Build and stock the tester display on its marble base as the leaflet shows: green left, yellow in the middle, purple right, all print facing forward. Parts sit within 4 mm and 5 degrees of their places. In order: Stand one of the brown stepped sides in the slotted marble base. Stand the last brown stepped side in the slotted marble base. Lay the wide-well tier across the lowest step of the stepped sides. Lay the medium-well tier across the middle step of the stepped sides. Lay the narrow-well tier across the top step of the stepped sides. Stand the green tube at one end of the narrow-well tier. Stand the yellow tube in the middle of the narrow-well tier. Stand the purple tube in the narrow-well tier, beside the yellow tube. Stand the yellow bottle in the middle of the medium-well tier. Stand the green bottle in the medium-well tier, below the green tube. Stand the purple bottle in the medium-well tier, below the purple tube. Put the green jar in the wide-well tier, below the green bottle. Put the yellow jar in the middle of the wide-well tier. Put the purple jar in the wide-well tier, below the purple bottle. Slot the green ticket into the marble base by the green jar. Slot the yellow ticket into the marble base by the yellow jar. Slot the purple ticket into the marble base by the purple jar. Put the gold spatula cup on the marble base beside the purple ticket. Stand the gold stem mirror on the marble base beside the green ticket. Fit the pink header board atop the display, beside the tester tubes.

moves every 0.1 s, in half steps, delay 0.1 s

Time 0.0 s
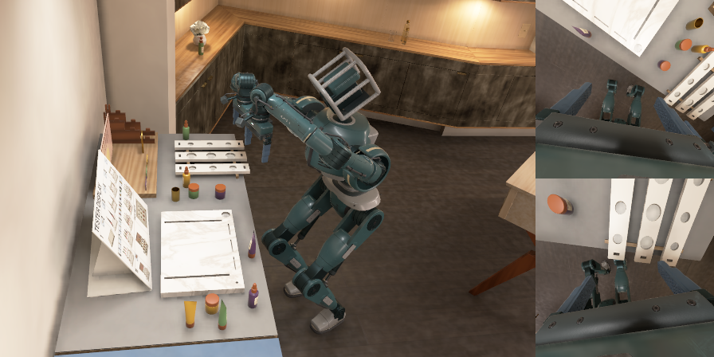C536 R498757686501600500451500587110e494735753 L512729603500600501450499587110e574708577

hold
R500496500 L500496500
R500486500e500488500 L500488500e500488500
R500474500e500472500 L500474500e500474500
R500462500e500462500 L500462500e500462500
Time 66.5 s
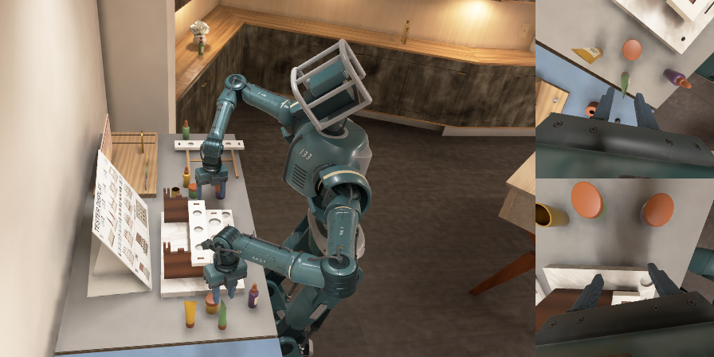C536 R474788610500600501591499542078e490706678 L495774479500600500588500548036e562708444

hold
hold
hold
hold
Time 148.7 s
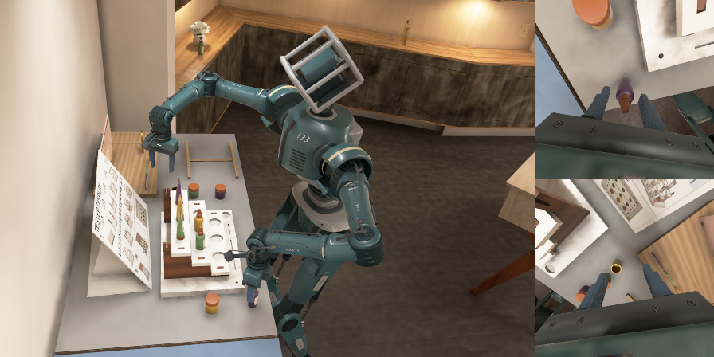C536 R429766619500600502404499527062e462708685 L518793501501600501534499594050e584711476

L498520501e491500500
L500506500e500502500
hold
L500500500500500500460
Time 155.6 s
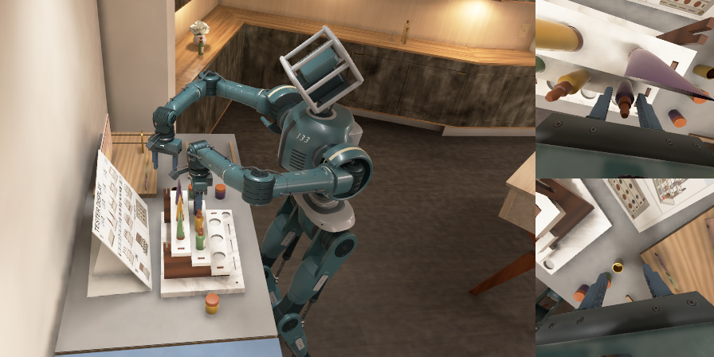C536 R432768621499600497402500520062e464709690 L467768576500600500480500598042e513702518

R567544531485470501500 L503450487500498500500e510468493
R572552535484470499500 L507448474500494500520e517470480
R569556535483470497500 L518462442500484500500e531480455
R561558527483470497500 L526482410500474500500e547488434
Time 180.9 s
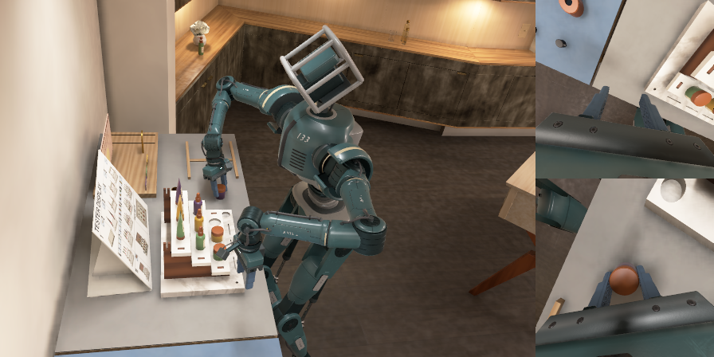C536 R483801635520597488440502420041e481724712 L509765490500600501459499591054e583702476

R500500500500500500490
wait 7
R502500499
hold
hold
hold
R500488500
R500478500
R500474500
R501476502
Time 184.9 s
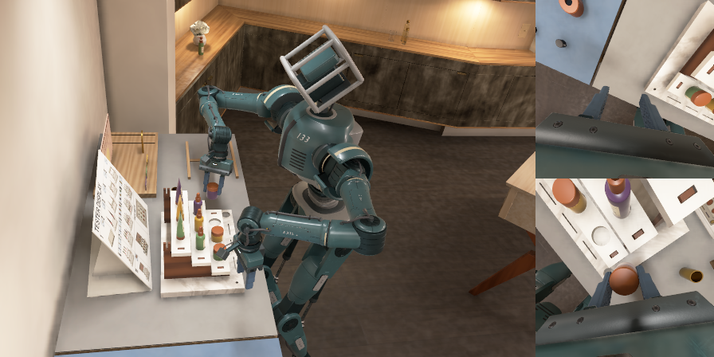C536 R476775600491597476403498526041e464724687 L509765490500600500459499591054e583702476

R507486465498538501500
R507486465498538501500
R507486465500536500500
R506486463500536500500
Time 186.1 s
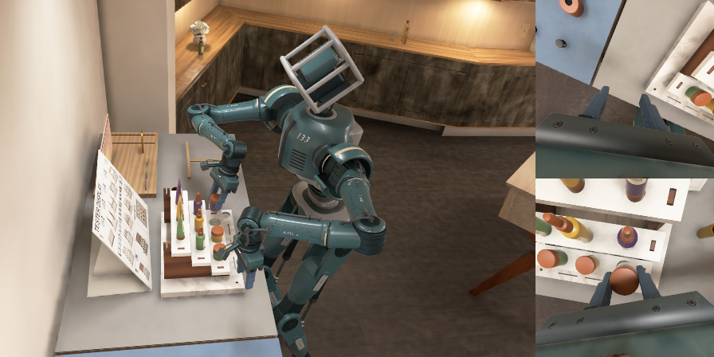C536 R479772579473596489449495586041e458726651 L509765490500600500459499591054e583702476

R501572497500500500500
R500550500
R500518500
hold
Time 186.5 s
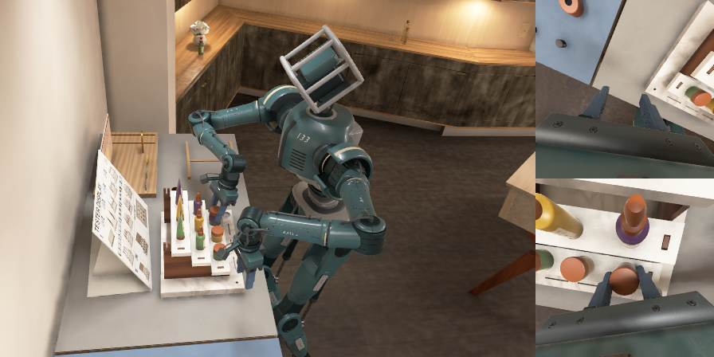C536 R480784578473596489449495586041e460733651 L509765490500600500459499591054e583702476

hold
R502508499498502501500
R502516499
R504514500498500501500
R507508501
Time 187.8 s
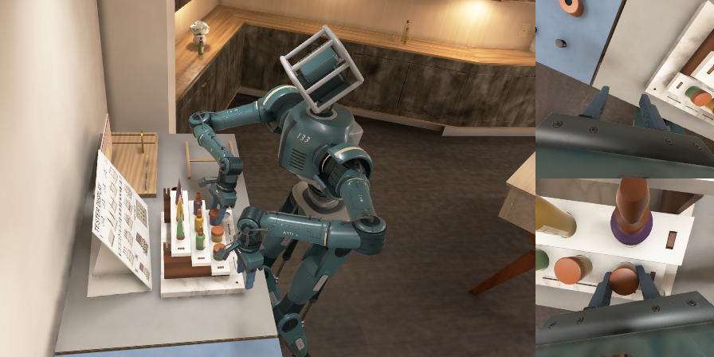C536 R480787578477597489449498586041e460735652 L509765490500600501459499591054e583702476

R500512500
R500510500
R500504500500500500514
R500502500500500500513 L500500500
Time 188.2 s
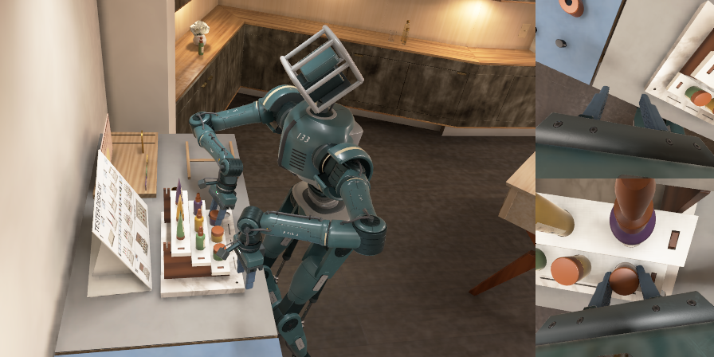C536 R480788578478597489449498586042e461735653 L509765490500600500459499591054e583702476

hold
hold
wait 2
R500466500e494478496
R499434503e487458497
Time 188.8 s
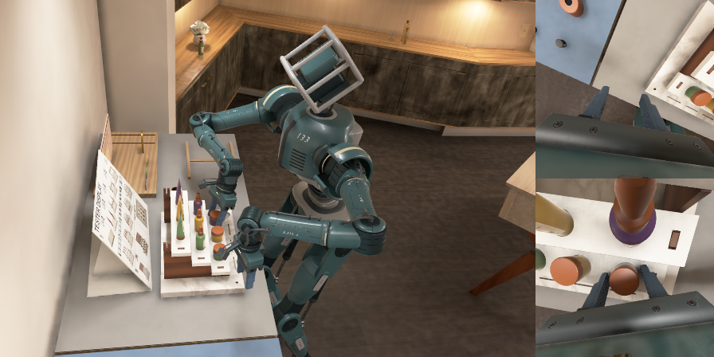C536 R480789578478597489449498586054e461736653 L509765490500600501459499591054e583702476

R487424513500494500500e488456513
R472440530501488497464
R453468549504478496500
R438494563504470496500
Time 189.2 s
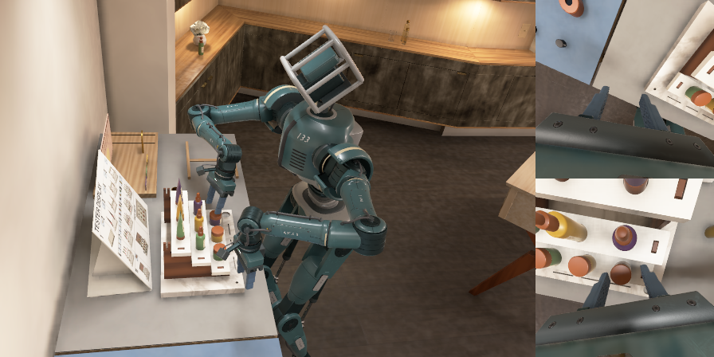C536 R477775581479597488445499584052e458728656 L509765490500600501459499591054e583702476

R431506571504468494500
R428506575504468494500
R428506575506466495500
R428506575507464496500
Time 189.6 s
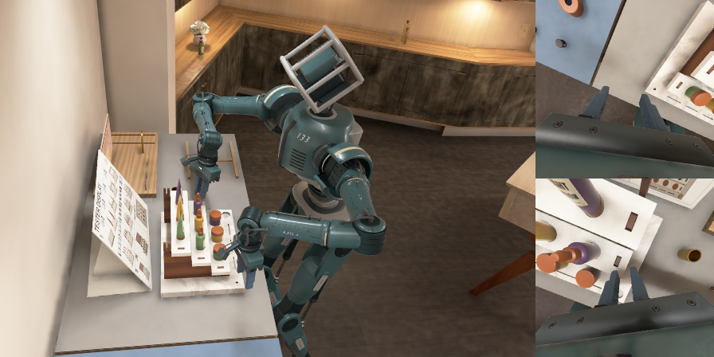C536 R463774596487598487428499569018e460725677 L509765490500600501459499591054e583702476

R430506574507464496500
R427506577507466496500e524482560
R428508575505466497500e521484546
R426506575506466499500e519488537
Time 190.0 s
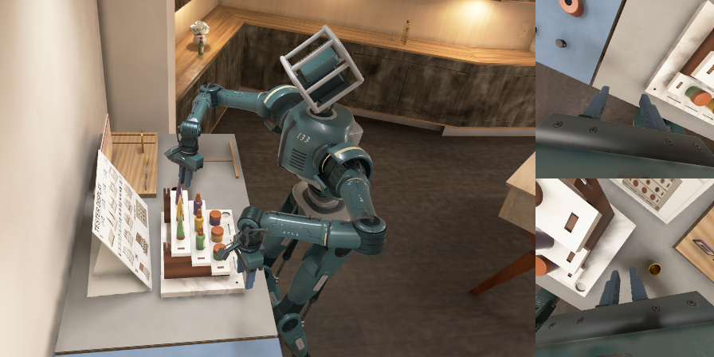C536 R448776612494599489412500548018e465722692 L509765490500600501459499591054e583702476

R427508577508466498500e516494528
R427510577508466498500e514496522
R427516577508466498500e506494512
R428518575508464498500
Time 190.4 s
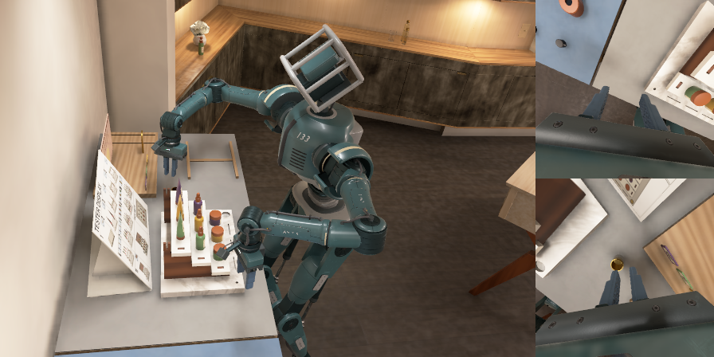C536 R433778629499600493403501525018e469720699 L509765490500600501459499591054e583702476

R428522575507466501500
R428526575507466501500
R430530574507466501500
R434532569507468501500
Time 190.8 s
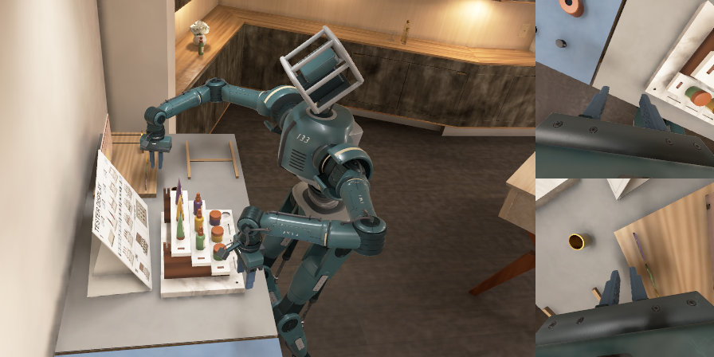C536 R417782645502600498400502500018e469720699 L509765490500600500459499591054e583703476

R451540549505478502500
R473544527504488503500
R489530510
hold
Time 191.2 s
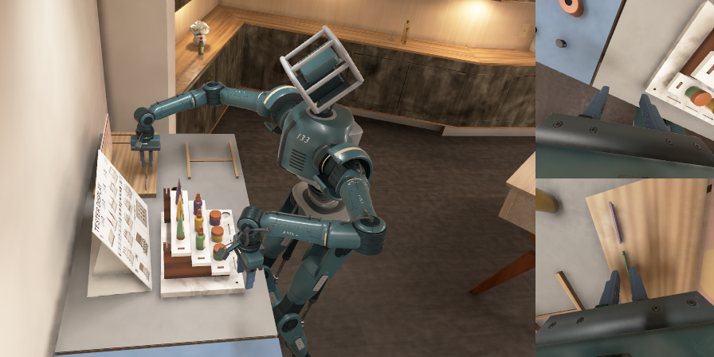C536 R407790656502600501401502483018e468723696 L509765490500600500459499591054e583703476

hold
hold
R499516498
R499532498
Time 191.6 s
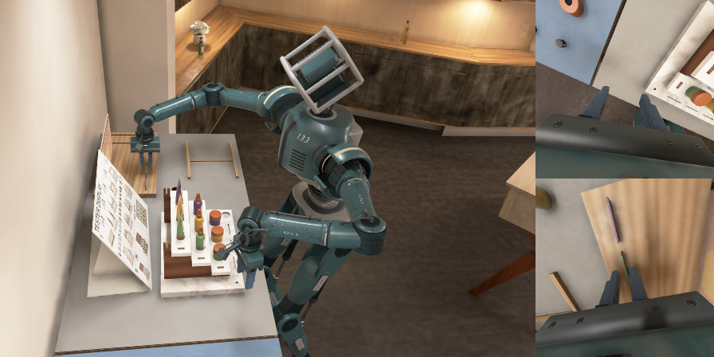C536 R407792657501600502401502483018e468724696 L509765490500600501459499591054e583703476

R500538500
R500530500
R500516500
R500504500
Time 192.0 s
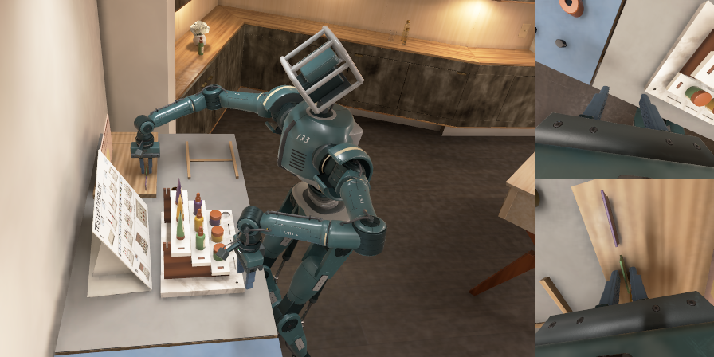C536 R406798656501600502401502483018e467726694 L509765490500600501459499591054e583703476

R500500500
R500500500500502500482
hold
hold
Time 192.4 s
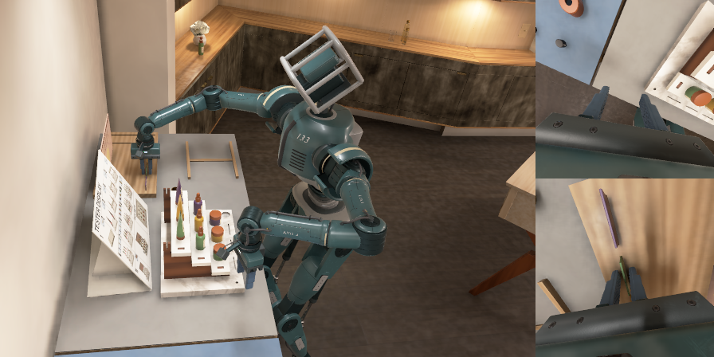C536 R406799657501600502401502484012e468727694 L509765490500600501459499591054e583703476

hold
hold
hold
R500484500
R500468500e501482506
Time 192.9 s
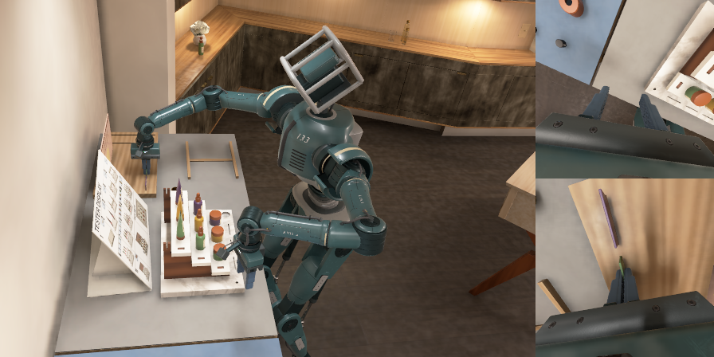C536 R406799657501600502401502484002e467727694 L509765490500600501459499591054e583703476

R500460500e498476505
R502466499e501482506
R500480500e502494504
hold
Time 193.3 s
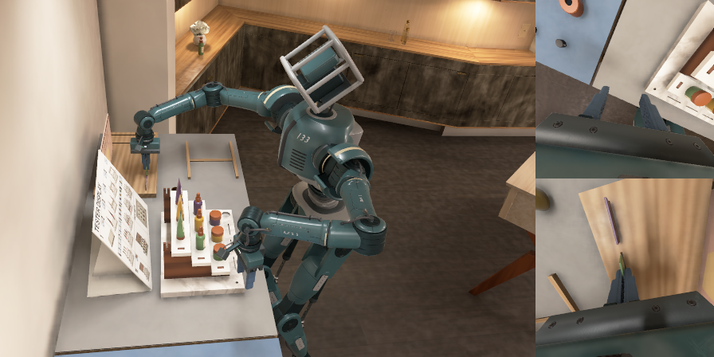C536 R407792656501600502401501484002e467723696 L509765490500600501459499591054e583702476

R500500500
hold
R503496496
R519482488
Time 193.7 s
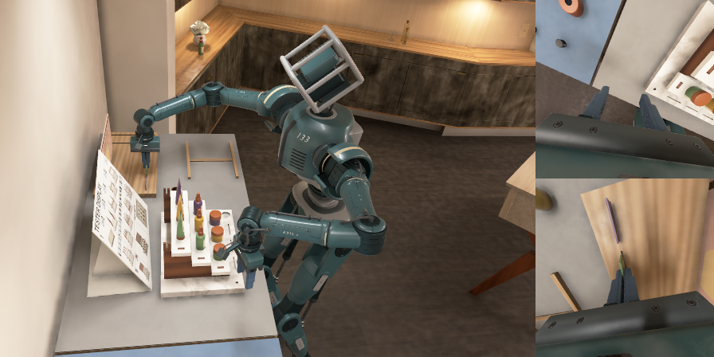C536 R406791656501600502401502484002e468723696 L509765490500600501459499591054e583702476

R536468477498500501500
R559462461496500502500
R575466449496500502500
R583472442496500502500
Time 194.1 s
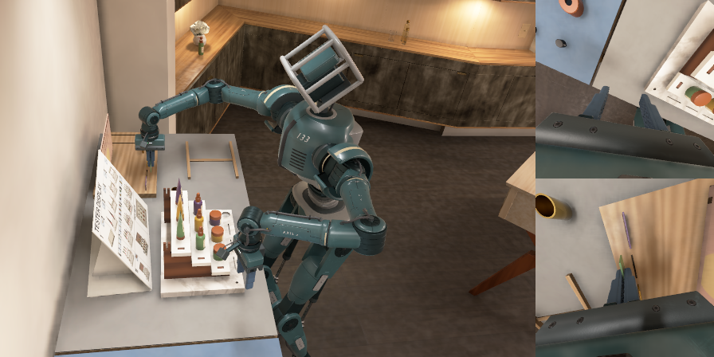C536 R414785651500600500401500484002e470721700 L509765490500600501459499591054e583702476

R585476437
R584480435496500500500
R584482431496500500500e496494496
R582484432496500502500
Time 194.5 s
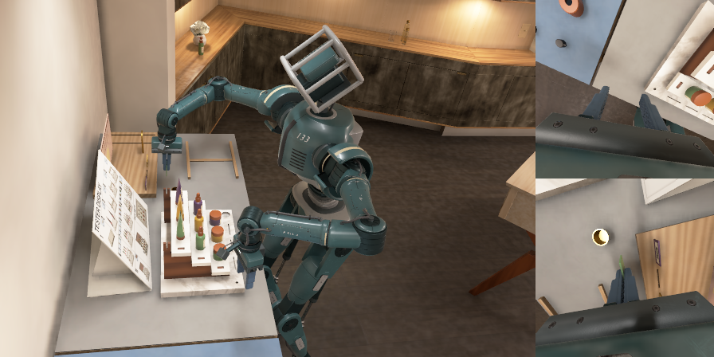C536 R431780638498600498401498484002e472720703 L509765490500600501459499591054e583702476

R580482428496498502500
R577482427496498502500
R572482425495500503500
R571482424
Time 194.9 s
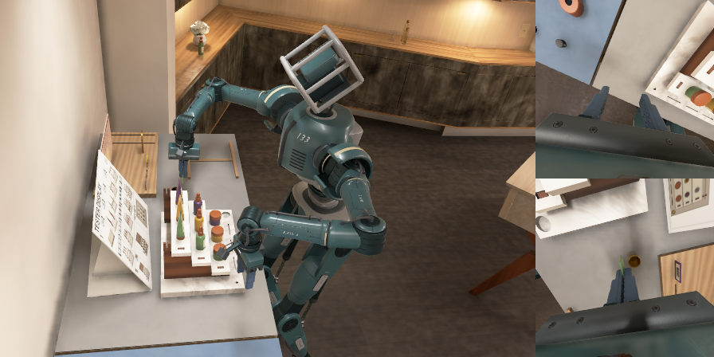C536 R450775621495600495402495484002e467720696 L509765490500600500459499591054e583702476

R572482421496500500500e468500438
R570484417496500502500
R566486417495500503500
R565490416
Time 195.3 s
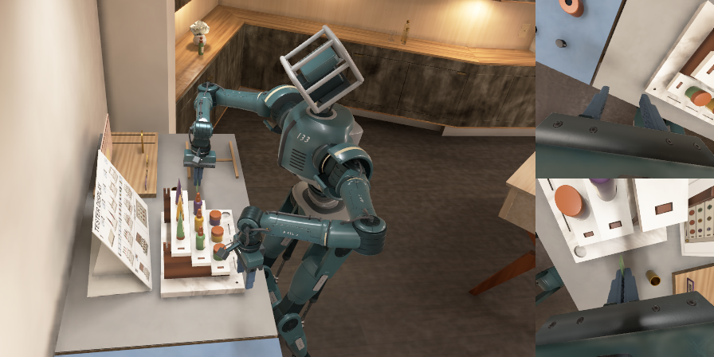C536 R463772606494600493402493484002e462720685 L509765490500600500459499591054e583702476

R562494415496500502500
R560498411495500503500
R560500409495500503500
R557500409495500503500e500504394
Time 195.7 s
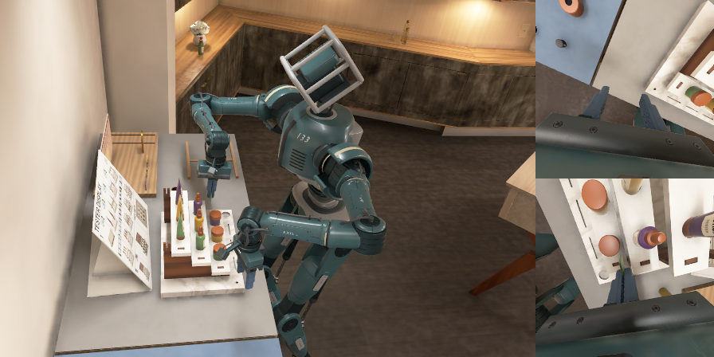C536 R476771587491599490402490484002e458722664 L509765490500600500459499591054e583702476

R554502408e508500395
R551504405495500503500e517502395
R549510406495500503500e525504398
R547520407495498503500
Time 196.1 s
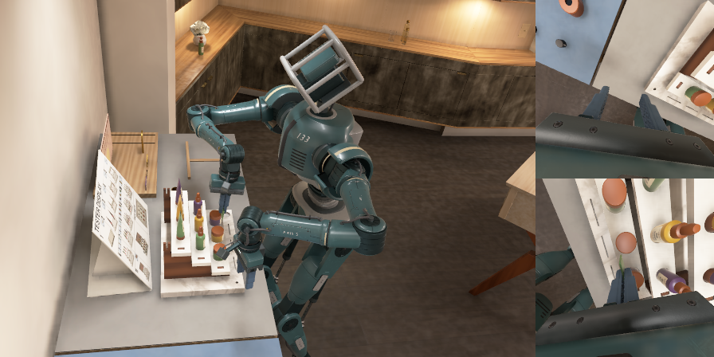C536 R488771567489599487402487485002e459723641 L509765490500600500459499591054e583702476

R543528407495500503500
R539540409495500503500
R535550418
R524558441496500502500
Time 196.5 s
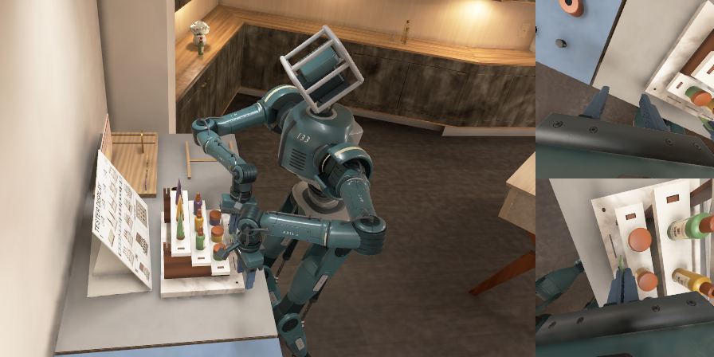C536 R497777547487598484402484485002e467726621 L509765490500600500459499591054e583702476

R513560464
R504556485
R500548496
R500530500
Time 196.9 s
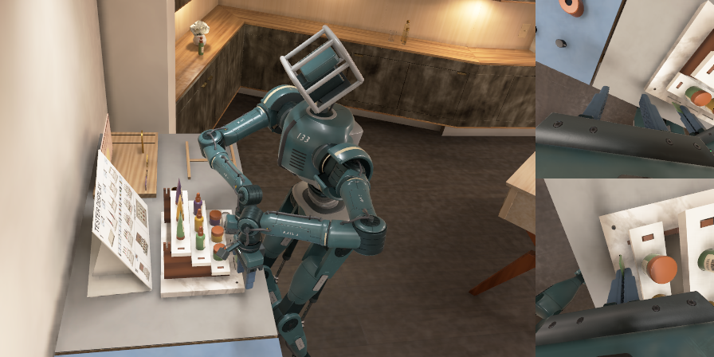C536 R501789538486597483402483486002e473732614 L509765490500600500459499591054e583702476

hold
hold
hold
hold
R498508501
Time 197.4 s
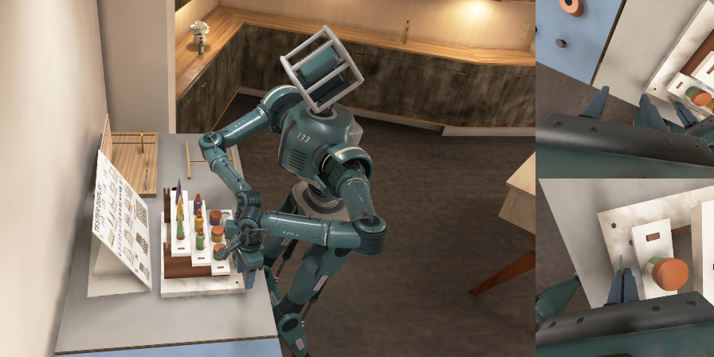C536 R501793538486597482403483485002e474734614 L509765490500600501459499591054e583702476

R498516501
R502514499
R506506499
R509504500501498493500
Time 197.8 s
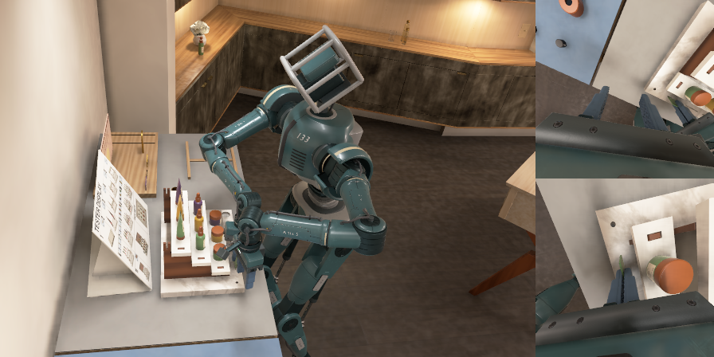C536 R501795538486597483403483485002e474735614 L509765490500600500459499591054e583702476

R507504501501498488500
R503504501501498484500
R498506501503498483500
R496506502502500486500
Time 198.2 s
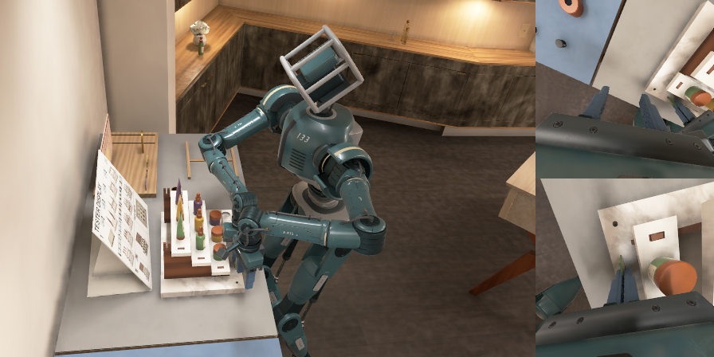C536 R501796539494598483402491484002e474736616 L509765490500600501459499591054e583702476

R495502503502500490500
R495502507505500493500
R498502510509500495500
R501504506516500501500
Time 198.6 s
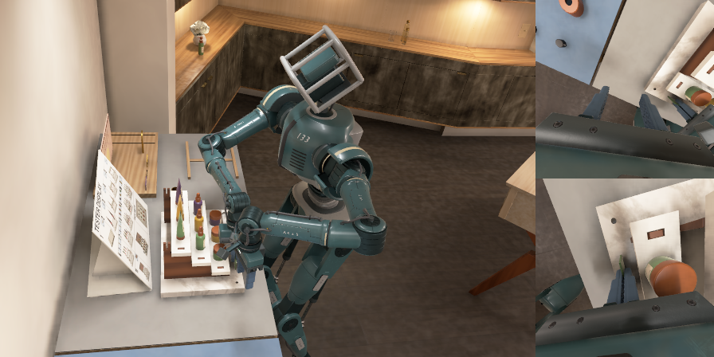C536 R500797540501599486401499484002e473738617 L509765490500600501459499591054e583702476

R501506502520500503500
R501506502520500503500
R500506500517500503500
R500504500513500503500
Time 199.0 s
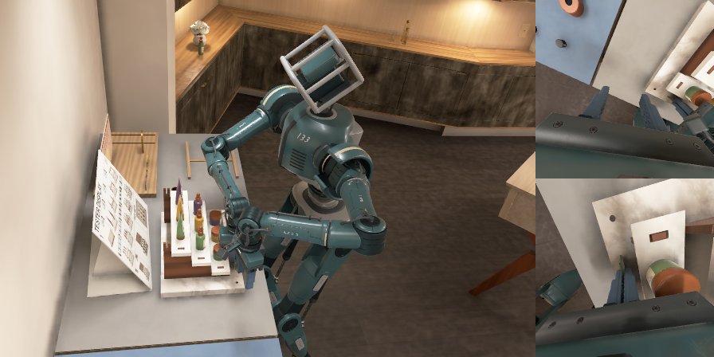C536 R500798539500600498401499484002e476736612 L509765490500600501459499591054e583702476

Re504490491
R499500503
hold
hold
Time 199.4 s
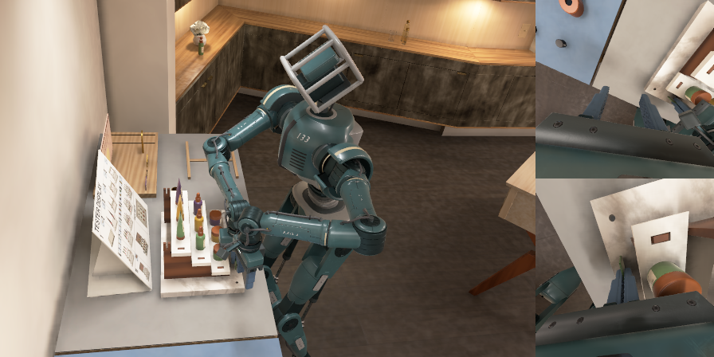C536 R500798539499600501401499484002e478735609 L509765490500600501459499591054e583702476

R500504500
R500506500500500500500
hold
R500502500500500500514
